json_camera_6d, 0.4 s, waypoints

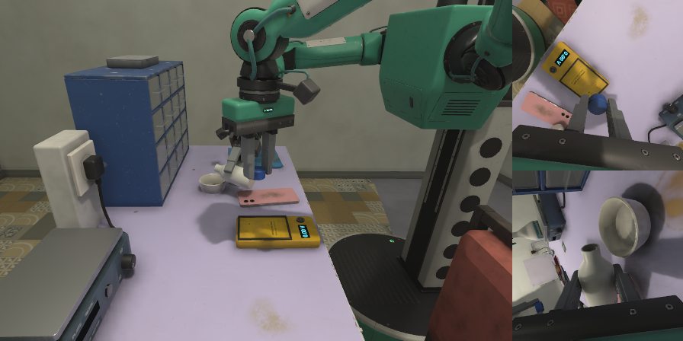R -62 11 748, -30 79 -53, 13 59 80, 45. L 3 -3 512, -2 91 41, -83 21 -51, 27. Camera 375, 3 -91 -41
{"right": {"position": [-0.062, 0.011, 0.748], "rotation": [-0.946, -0.169, 0.277, 0.130, 0.586, 0.800], "gripper": 0.045}, "left": {"position": [0.003, -0.003, 0.512], "rotation": [0.557, 0.348, -0.754, -0.830, 0.214, -0.515], "gripper": 0.027}}

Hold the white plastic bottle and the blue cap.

{"right": {"position": [-0.063, 0.010, 0.748], "rotation": [-0.945, -0.092, 0.312, 0.197, 0.603, 0.773], "gripper": 0.035}, "left": {"position": [0.003, -0.004, 0.513], "rotation": [0.555, 0.348, -0.756, -0.832, 0.214, -0.512], "gripper": 0.017}}
